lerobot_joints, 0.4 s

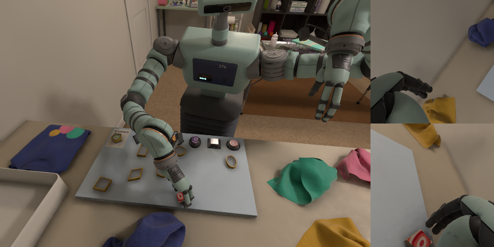R joints 80 24 -35 72 84 -87 19, 656 12 36, 0 0 -100, 59 81 0, 36, tips 13 15 105, 18 63 105, 3 63 105. L joints 98 95 -34 118 134 -118 90, 479 292 306, 0 0 -100, -100 0 0, 81, tips 13 10 103, 18 -89 104, 3 -90 105. Torso joints 116. Base. Camera 925 90 560, -73 -20 -66, -28 96 2
{"right_j1.pos": 80.4, "right_j2.pos": 24.3, "right_j3.pos": -35.3, "right_j4.pos": 72.5, "right_j5.pos": 83.7, "right_j6.pos": -87.1, "right_j7.pos": 19.3, "right_grip.pos": 44, "right_thumb_x.pos": 13.1, "right_thumb_y.pos": 15.0, "right_thumb_z.pos": 104.8, "right_index_x.pos": 17.8, "right_index_y.pos": 63.0, "right_index_z.pos": 105.1, "right_middle_x.pos": 3.0, "right_middle_y.pos": 63.3, "right_middle_z.pos": 104.9, "left_j1.pos": 97.6, "left_j2.pos": 95.3, "left_j3.pos": -33.9, "left_j4.pos": 117.6, "left_j5.pos": 133.5, "left_j6.pos": -117.8, "left_j7.pos": 89.6, "left_grip.pos": 100, "left_thumb_x.pos": 12.7, "left_thumb_y.pos": 10.3, "left_thumb_z.pos": 103.3, "left_index_x.pos": 17.8, "left_index_y.pos": -89.0, "left_index_z.pos": 104.3, "left_middle_x.pos": 3.4, "left_middle_y.pos": -89.5, "left_middle_z.pos": 105.2, "t1.pos": 116.5, "forward.pos": 0.0, "left.pos": 0.0, "turn_left.pos": 0.0}

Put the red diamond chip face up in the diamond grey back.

{"right_j1.pos": 79.6, "right_j2.pos": 24.0, "right_j3.pos": -35.5, "right_j4.pos": 72.0, "right_j5.pos": 82.7, "right_j6.pos": -85.7, "right_j7.pos": 18.4, "right_grip.pos": 45, "right_thumb_x.pos": 13.1, "right_thumb_y.pos": 15.0, "right_thumb_z.pos": 104.9, "right_index_x.pos": 17.8, "right_index_y.pos": 63.1, "right_index_z.pos": 105.1, "right_middle_x.pos": 3.1, "right_middle_y.pos": 63.3, "right_middle_z.pos": 104.8, "left_j1.pos": 97.6, "left_j2.pos": 95.2, "left_j3.pos": -34.0, "left_j4.pos": 117.5, "left_j5.pos": 133.5, "left_j6.pos": -117.8, "left_j7.pos": 89.6, "left_grip.pos": 100, "left_thumb_x.pos": 12.7, "left_thumb_y.pos": 10.3, "left_thumb_z.pos": 103.3, "left_index_x.pos": 17.8, "left_index_y.pos": -89.0, "left_index_z.pos": 104.3, "left_middle_x.pos": 3.4, "left_middle_y.pos": -89.5, "left_middle_z.pos": 105.2, "t1.pos": 116.4, "forward.pos": -0.1, "left.pos": 0.1, "turn_left.pos": 0.0}
